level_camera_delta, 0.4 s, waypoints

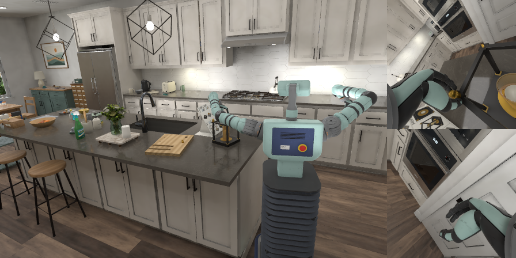R 1125 534 1788, 0 100 0, 96 0 -29, 26, tips 13 19 105, 20 59 106, 6 58 105. L 233 583 2087, 0 100 0, -92 0 -38, 20, tips 14 -24 104, 20 -56 105, 6 -56 105. Base. Camera 786, -2 31 95, 100 6 0

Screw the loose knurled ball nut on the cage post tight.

R500500500500500500501t500499500m500500500 L499500500500466500504t499502500i500499500m500498500 B500500500
